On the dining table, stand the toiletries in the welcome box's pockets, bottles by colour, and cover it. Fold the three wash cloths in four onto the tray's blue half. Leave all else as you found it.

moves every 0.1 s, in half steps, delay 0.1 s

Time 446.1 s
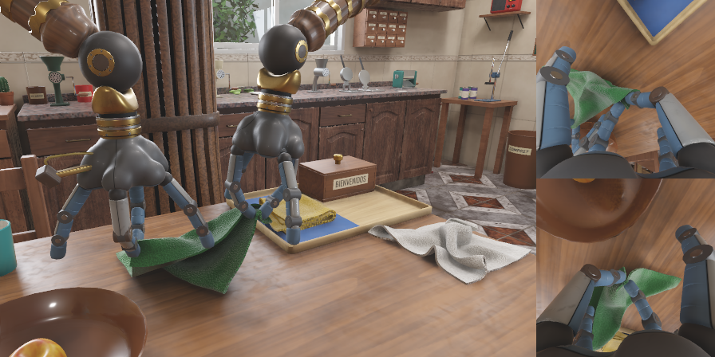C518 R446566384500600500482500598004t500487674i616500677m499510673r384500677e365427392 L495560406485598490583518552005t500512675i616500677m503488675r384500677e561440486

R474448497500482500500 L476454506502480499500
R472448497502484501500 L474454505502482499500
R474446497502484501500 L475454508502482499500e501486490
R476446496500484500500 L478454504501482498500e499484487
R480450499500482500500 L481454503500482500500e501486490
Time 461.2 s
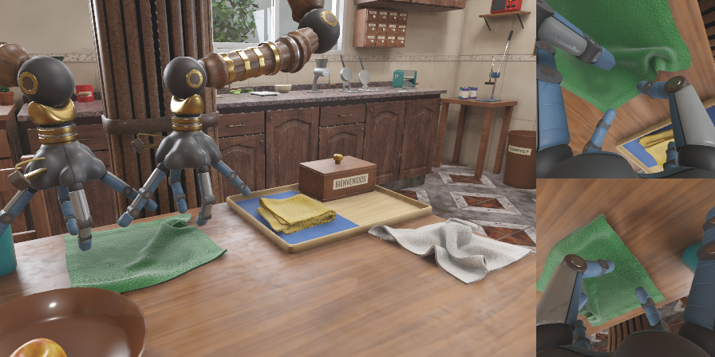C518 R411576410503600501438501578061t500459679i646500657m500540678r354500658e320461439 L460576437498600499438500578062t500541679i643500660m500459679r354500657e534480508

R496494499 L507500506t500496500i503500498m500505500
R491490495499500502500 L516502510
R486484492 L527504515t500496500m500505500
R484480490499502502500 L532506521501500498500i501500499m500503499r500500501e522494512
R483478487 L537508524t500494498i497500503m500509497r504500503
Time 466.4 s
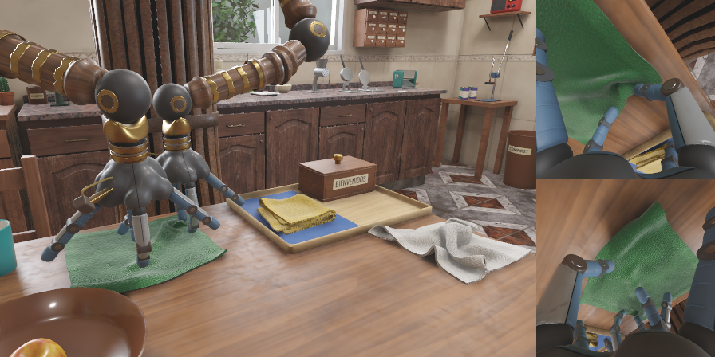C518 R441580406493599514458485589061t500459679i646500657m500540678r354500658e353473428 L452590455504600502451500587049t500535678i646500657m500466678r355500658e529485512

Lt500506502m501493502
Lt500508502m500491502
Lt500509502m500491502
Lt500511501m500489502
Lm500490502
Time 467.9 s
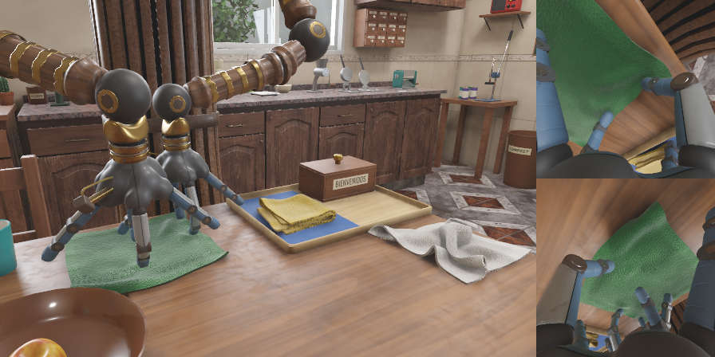C518 R441580406493599514458485589061t500459679i646500657m500540678r354500658e353473428 L452590456504600502451500587074t500548678i644500659m500453677r356500660e529485513

Lt500495499i492500506m500506499r508500506
L499502502t500500501i492500505m500499502r508500506
L499504502t500502502i492500505m500496503r508500505
Li492500505m500495503
L501504502t500503502r501500501
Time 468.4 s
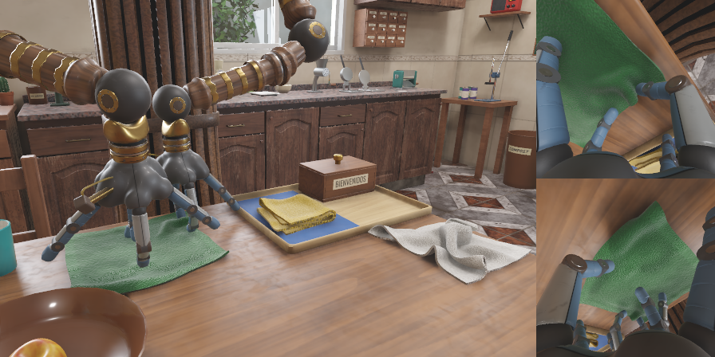C518 R441580406493599514458485589061t500459679i646500657m500540678r354500658e353473428 L452590457504600502451500587053t500538676i630500669m500465675r371500671e528485513

Lt500503502i500500501m500496502r499500499
L501502502t500504502i503500498m500495502r497500498
Lt500508503i509500494m500490503r492500494
L499502504t500513503i514500489m500486503r486500490
Lt500514502i514500489m500485502r485500489
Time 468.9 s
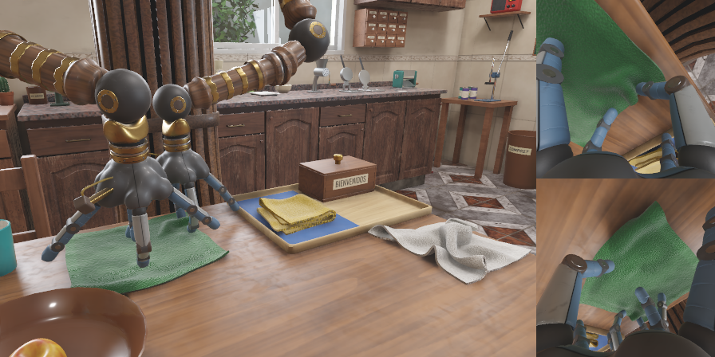C518 R441580406493599514458485589061t500459679i646500657m500540678r354500658e353473428 L452590456504600502451500587056t500538677i631500669m500463676r369500669e529485513

L501502504t500513502i510500492m500486502
Lt500511502m500488502
Lt500508501m500490501r497500497
Lt500508502m500490502
Lt500510501m500488502
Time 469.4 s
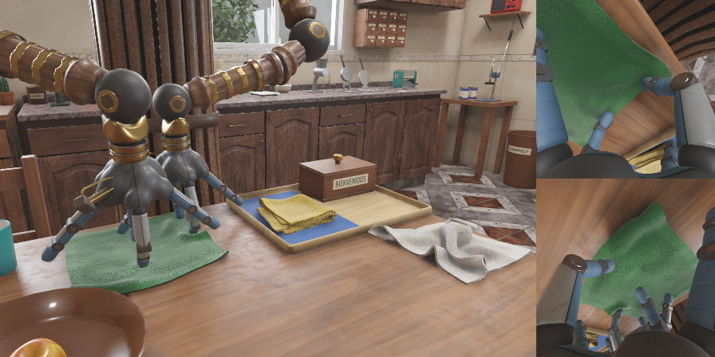C518 R441580406493599514458485589061t500459679i646500657m500540678r354500658e353473428 L452590457504600502451500587082t500551678i646500658m500450678r356500659e529485513

L501504504t500510501m500488502
L498506506t500513501m500486501
Lt500513501m500485501
Lt500513502m501485502
Lt500513502m501486502
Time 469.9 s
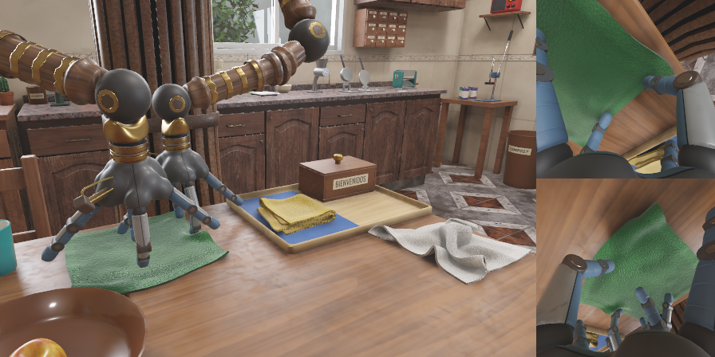C518 R441580406493599514458485589061t500459679i646500657m500540678r354500658e353473428 L452590457504600502451501587091t500555678i646500658m499444678r356500660e528485513

Lt500515502m501485502
Lt500515502m501485502
L500506508t500515502
L500506506t500507501m501494501r498500498
Lt500494499i497500503m500508499r500500499
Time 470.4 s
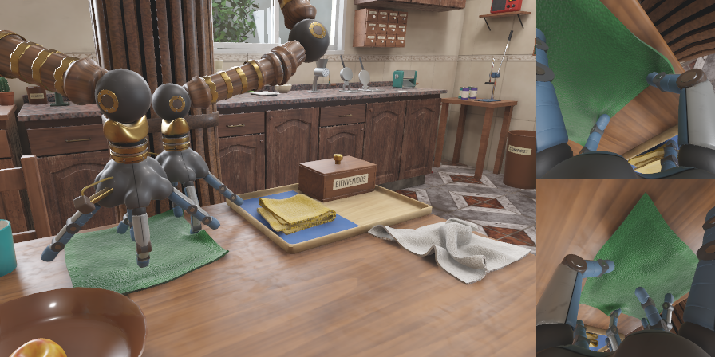C518 R441580406493599514458485589061t500459679i646500657m500540678r354500658e353473428 L451590457504600502451500587105t500564679i646500658m500438679r356500660e529485513

Lt500486498i492500506m500517497r504500503
L501504504t500484497m500520496r507500505
Lt500487498i492500506m500517497r507500505
L501502502i492500506m500508499r505500503
Lt500497501i492500505m500501501r501500501
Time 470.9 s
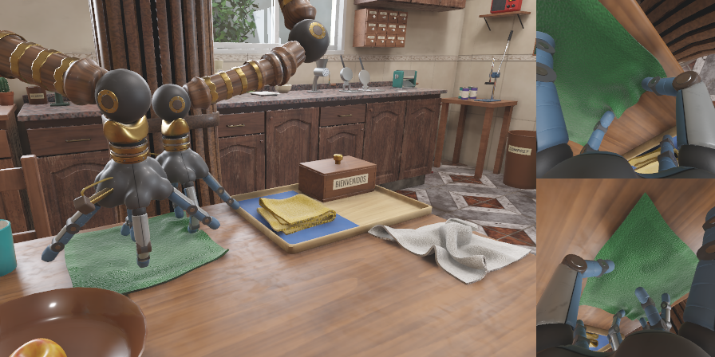C518 R441580406493599514458485589061t500459679i646500657m500540678r354500658e353473428 L451590457504600502451500587074t500550676i638500664m500456675r368500669e528485513

Li492500505m500498502
Lt500501502i492500505m500496503r494500496
R498496501 L497498503506500500500i496500503r493500495
R492494498 L495494503515500500500i502500499r493500494
R485492494 L496494499516500502500t500500501i507500496r492500494
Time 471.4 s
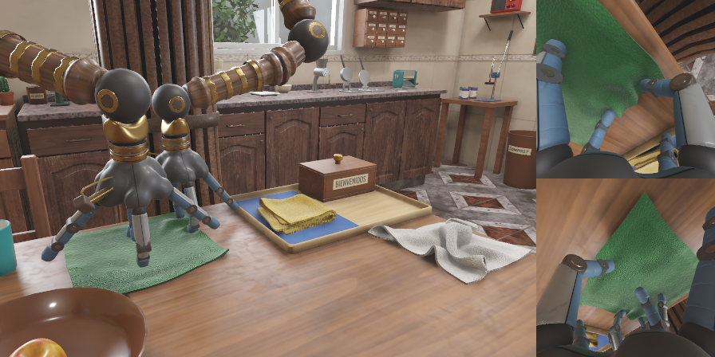C518 R441580406493599514458485589061t500459679i646500657m500540678r354500658e353473428 L451590457504600504451498587071t500547678i627500671m500456677r369500670e528485513

R479488492 L502494494515500504500t500502501i517500488m501495502r491500493
R473484491 L505494491511500505500t500507501i517500488m501487502
R474482489e481494503 L506494491507500504500t500512500m502480501r495500496
R485488494 L505496497503500503500m501479501r495500496
Lm501482500r495500496
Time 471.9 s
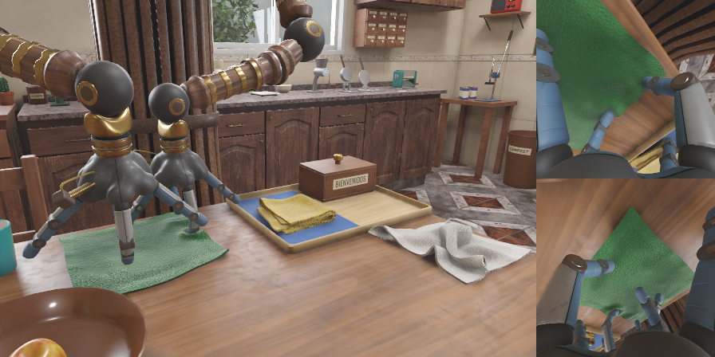C518 R435577403494599514458485589061t500459679i646500657m500540678r354500658e348471428 L451588456501599516451487586086t500554679i645500658m500448678r361500664e525485509

Lm501487500r495500496
L501500502r496500496
Lm501493501
R499498502 Lm501496501r497500497
Lm500498502r495500496
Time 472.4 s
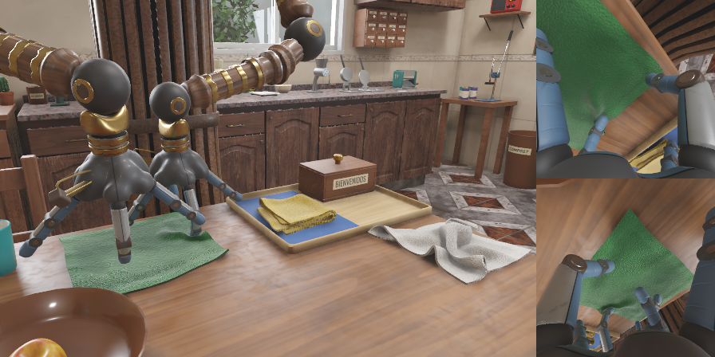C518 R434577403493599514458485589061t500459679i646500657m500540678r354500658e347471429 L451588456501599516451487586106t500560679i645500659m500434678r357500660e526485509

Lm500499502r497500497
Lm500500502r497500497
Lm501501501r499500499
R498498501 L502496501
R492494500498498499500 L505488497503500503500m500502501
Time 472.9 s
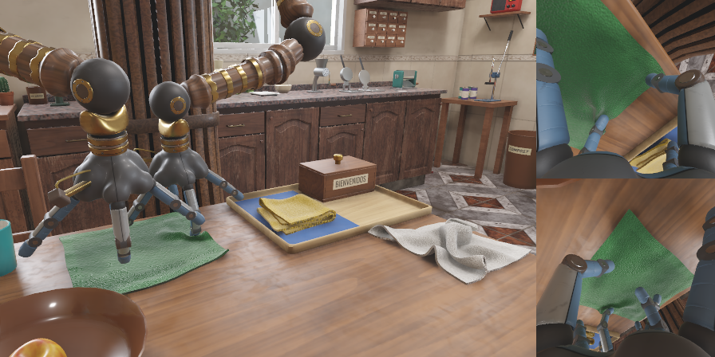C518 R434576403493599514458485589061t500459679i646500657m500540678r354500658e347471429 L451588456501599515451487586104t500560679i645500659m500436679r354500657e526484509

R485490496497498497500 L508478494t500497500m500505500
R477488492495496497500 L513470489501498502500m500506499
R468484489495496497500 L519470482499498504500t500495500m500506499
R462480488493494496500 L527474470499500504500t500496500m500506499
R458480487493494496500 L533482461499502504500t500495500m500505500e517482482
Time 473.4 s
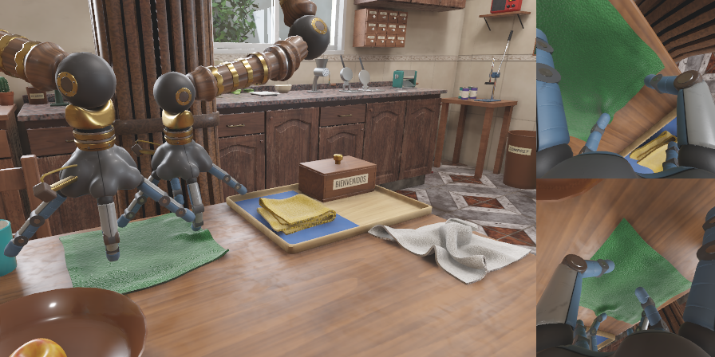C518 R429574401496599510455489589061t500459679i646500657m500540678r354500658e341469429 L454582452498599516450485586095t500557679i645500659m500442679r354500657e529483509

R458480487493494496500 L539490456t500495500m500505500e515482475
R459480485493492496500 L540498453t500495500m500505500e507484473
R458480487492492498500 L538508452t500495500m500505500e499486473
R456480494494494498500 L532516459t500496500m500505500e492488475
R455482507495494497500 L525522467t500497500m500505500e489492478
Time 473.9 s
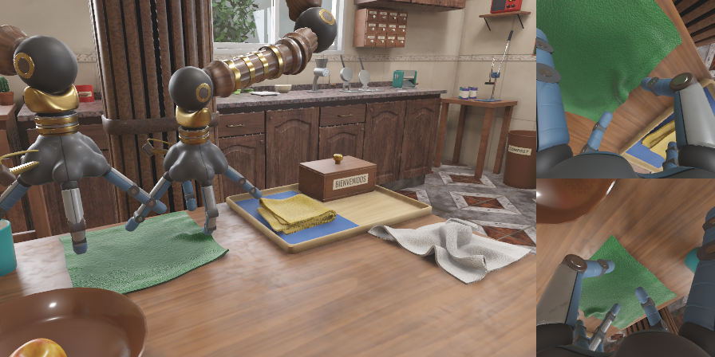C518 R417569396499600502449497586061t500459679i646500657m500540678r354500658e327462432 L464580439497599516451484586080t500549679i645500659m500449679r354500657e532479503

R457486520497492497500 L520526478t500497500m500505500e490496485
R463492531500492500500 L511526489i501500499m500503499r501500501e489498489
R469496539500492500500 L506520493t500493498i498500501m500509497r505500504
R475498541500492500500 L502516499t500499500i501500499m500502500r501500500
R480500542502492501500e481494518 L502510501t500495499i500501500m500507499r503500503
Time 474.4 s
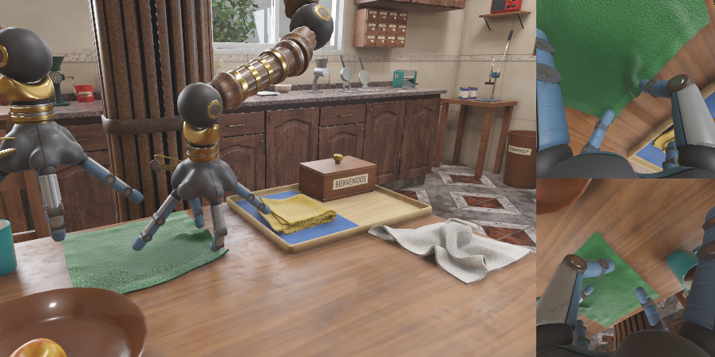C518 R406566401501600499443501582061t500459679i646500657m500540678r354500658e316457437 L468587433497599516451484586068t500544678i644500660m500456678r355500658e529478499

R485504540502494499500 L502504501t500503501i503500497m500497502r497500497
R491504533503496497500 L502500499i505500496m499495502
R496502522 L505500495m499493502r499500499
R498502514502498501500 L509500488m500493502
R500500506 L510500484m500493502r497500497
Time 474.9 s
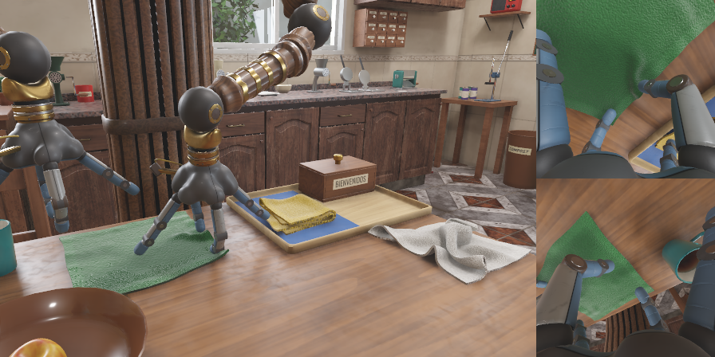C518 R403567411502600501438501579061t500459679i646500657m500540678r354500658e311455442 L469588432497599516451485586066t500544678i643500660m500458678r358500661e527477498

L511500482m500493502r496500496
L509500482m500493503
L509502484m501493503r497500497
L508502486m501492503
L509500488
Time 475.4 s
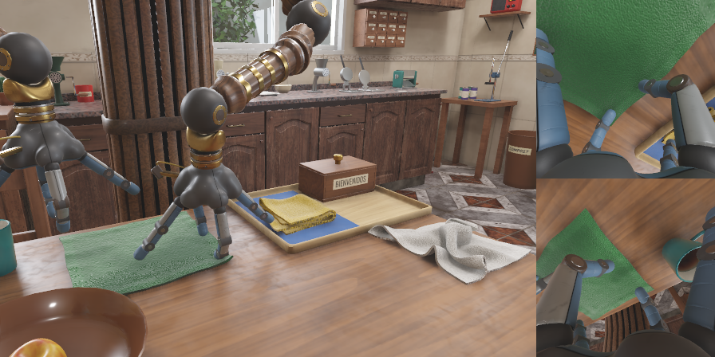C518 R403567411502600502438500578061t500459679i646500657m500540678r354500658e311455441 L471588427497599516451485586067t500545679i644500659m499458678r358500661e526476495

R503500503 L508500492m501491503r497500497
R505502503 L505496495r497500497
R505506503 L502486499m501491502
R505508503 L501484502498498499500t500499500i502500498m500499500r494500495
R507508506 L501488504t500497499i501500499m500510497r494500495
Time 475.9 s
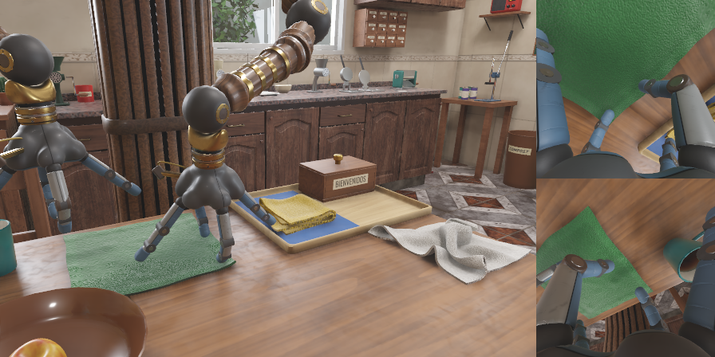C518 R403568411502600502438500578061t500459679i646500657m500540678r354500658e312456441 L472587424497599516451485586073t500545679i644500659m500452680r361500663e526475494

R507508506 L498488506496498499500t500499500i502500498m500506498r494500495e510498501
R509508506 L498486506492498498500t500499500i502500498m500504499e514498508
R509508506 L497484510490496497500t500495499i500500499m500507498r501500501e516504517
R509508506 L494480513490494499500t500501500i503500497m500499500r499500499
R507510506 L493480512488496499500t500497499i502500498m500506498r501500500
